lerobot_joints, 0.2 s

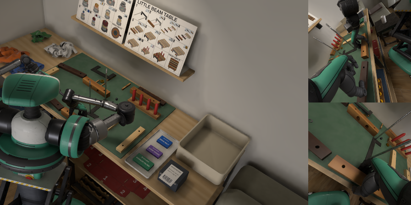R joints 95 38 -91 127 63 -98 114, 400 -61 858, -22 11 -97, 87 -43 -24, 54, tips 15 12 124, 21 81 125, 4 82 125, -12 82 122, -28 84 109. L joints 76 55 -55 104 108 -82 -48, 471 152 941, 0 0 -100, 5 100 0, 26, tips 16 -18 106, 16 -76 108, 6 -43 74, -10 -40 66, -21 -39 60. Torso joints 194. Base. Camera -834 -581 2232, 74 4 -67, 18 -97 14
{"right_j1.pos": 95.4, "right_j2.pos": 38.0, "right_j3.pos": -91.4, "right_j4.pos": 127.1, "right_j5.pos": 62.9, "right_j6.pos": -98.4, "right_j7.pos": 114.1, "right_grip.pos": 56, "right_thumb_x.pos": 15.0, "right_thumb_y.pos": 12.4, "right_thumb_z.pos": 124.4, "right_index_x.pos": 21.0, "right_index_y.pos": 80.8, "right_index_z.pos": 125.4, "right_middle_x.pos": 4.1, "right_middle_y.pos": 81.8, "right_middle_z.pos": 124.8, "right_ring_x.pos": -12.4, "right_ring_y.pos": 82.2, "right_ring_z.pos": 121.7, "right_little_x.pos": -27.6, "right_little_y.pos": 83.7, "right_little_z.pos": 109.2, "left_j1.pos": 76.5, "left_j2.pos": 55.4, "left_j3.pos": -55.2, "left_j4.pos": 103.9, "left_j5.pos": 107.6, "left_j6.pos": -82.2, "left_j7.pos": -47.9, "left_grip.pos": 28, "left_thumb_x.pos": 15.9, "left_thumb_y.pos": -18.1, "left_thumb_z.pos": 106.3, "left_index_x.pos": 16.2, "left_index_y.pos": -75.8, "left_index_z.pos": 107.8, "left_middle_x.pos": 6.3, "left_middle_y.pos": -43.4, "left_middle_z.pos": 74.3, "left_ring_x.pos": -10.1, "left_ring_y.pos": -40.0, "left_ring_z.pos": 66.0, "left_little_x.pos": -21.5, "left_little_y.pos": -38.9, "left_little_z.pos": 59.6, "t1.pos": 193.7, "forward.pos": 0.0, "left.pos": 0.0, "turn_left.pos": 0.0}

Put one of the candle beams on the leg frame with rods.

{"right_j1.pos": 95.4, "right_j2.pos": 38.0, "right_j3.pos": -91.4, "right_j4.pos": 127.1, "right_j5.pos": 62.9, "right_j6.pos": -98.5, "right_j7.pos": 114.2, "right_grip.pos": 49, "right_thumb_x.pos": 15.0, "right_thumb_y.pos": 18.0, "right_thumb_z.pos": 124.4, "right_index_x.pos": 21.0, "right_index_y.pos": 75.3, "right_index_z.pos": 125.4, "right_middle_x.pos": 4.1, "right_middle_y.pos": 76.8, "right_middle_z.pos": 124.8, "right_ring_x.pos": -12.4, "right_ring_y.pos": 76.7, "right_ring_z.pos": 121.7, "right_little_x.pos": -27.7, "right_little_y.pos": 78.2, "right_little_z.pos": 109.2, "left_j1.pos": 76.5, "left_j2.pos": 55.5, "left_j3.pos": -55.2, "left_j4.pos": 103.9, "left_j5.pos": 107.6, "left_j6.pos": -82.2, "left_j7.pos": -47.9, "left_grip.pos": 28, "left_thumb_x.pos": 15.5, "left_thumb_y.pos": -17.5, "left_thumb_z.pos": 106.4, "left_index_x.pos": 16.2, "left_index_y.pos": -75.8, "left_index_z.pos": 107.7, "left_middle_x.pos": 6.3, "left_middle_y.pos": -43.4, "left_middle_z.pos": 74.4, "left_ring_x.pos": -10.2, "left_ring_y.pos": -39.9, "left_ring_z.pos": 66.0, "left_little_x.pos": -20.6, "left_little_y.pos": -38.7, "left_little_z.pos": 58.9, "t1.pos": 193.7, "forward.pos": -0.1, "left.pos": 0.2, "turn_left.pos": 0.0}
